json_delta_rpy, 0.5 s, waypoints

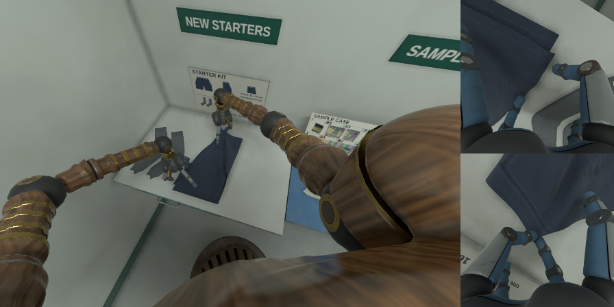R 848 -273 859, 0 0 -100, 61 79 0, 0, tips 0 -13 177, 116 0 177, 0 5 180, -116 0 177. L 655 84 827, 0 -1 -100, -48 88 -1, 89, tips 0 54 179, 146 0 157, 0 -55 179, -146 0 157. Base. Head -22 56. Camera 105 -27 1738, 51 -21 -83, -38 -93 0

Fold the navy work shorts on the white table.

{"right": {"position": {"x": 4.1, "y": 4.8, "z": -26.0}, "rotation": {"roll": 0.0, "pitch": -0.1, "yaw": -2.0}, "thumb": {"thumb_x": 0.0, "thumb_y": 24.9, "thumb_z": -17.5}, "index": {"index_x": 0.4, "index_y": 0.0, "index_z": 0.0}, "middle": {"middle_x": -0.3, "middle_y": -43.4, "middle_z": -37.2}, "ring": {"ring_x": -0.6, "ring_y": 0.0, "ring_z": -0.3}}, "left": {"position": {"x": -0.8, "y": 0.9, "z": 0.1}, "rotation": {"roll": 0.5, "pitch": -0.4, "yaw": 0.1}, "thumb": {"thumb_x": 0.0, "thumb_y": 0.1, "thumb_z": 0.0}, "index": {"index_x": 0.0, "index_y": 0.0, "index_z": 0.2}, "middle": {"middle_x": -0.2, "middle_y": -0.2, "middle_z": -0.1}, "ring": {"ring_x": -0.1, "ring_y": 0.0, "ring_z": 0.1}}, "base": {"forward": 0.0, "left": -0.2, "turn_left": 0.0}}
